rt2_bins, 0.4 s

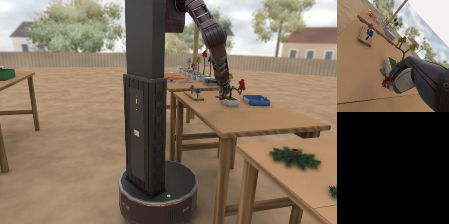R 261 -254 813, 26 10 -96, 84 47 27, 14, tips 13 27 104, 17 54 105, 4 54 105, -11 49 102, -23 50 92. Base. Camera -895 -1064 1119, 65 71 -29, 74 -67 2

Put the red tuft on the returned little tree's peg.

0 142 131 143 82 104 153 255 128 128 128 128 128 128 128 128 128 128 128 128 128 128 128 128 128 128
